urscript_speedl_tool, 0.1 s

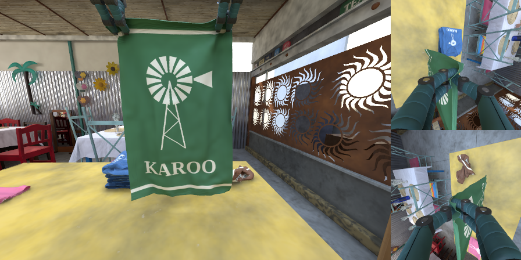R 62 -181 319, -3 85 53, 3 53 -84, 0, tips 0 -5 146, 12 -1 146, -12 3 147. L -163 -174 314, -2 85 53, -3 -53 85, 0, tips 0 0 143, 12 -4 147, -12 -4 147. Base. Head 0 10. Camera 1098, 0 17 98, 100 0 0

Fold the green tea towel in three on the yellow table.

speedl(in_tool([0.000, 0.000, 0.000, 0.00, 0.00, 0.00]), a=5) # right
rq_move(255) # right
set_thumb([0.000, 0.000, 0.000]) # right
set_index([0.000, 0.000, 0.000]) # right
set_middle([0.000, 0.000, 0.000]) # right
speedl(in_tool([0.000, 0.000, 0.000, 0.00, 0.00, 0.00]), a=5) # left
rq_move(255) # left
set_thumb([0.000, 0.000, 0.000]) # left
set_index([0.000, 0.000, 0.000]) # left
set_middle([0.000, 0.000, 0.000]) # left
set_base([0.000, 0.000, 0.00])
set_head([0.00, 0.00])
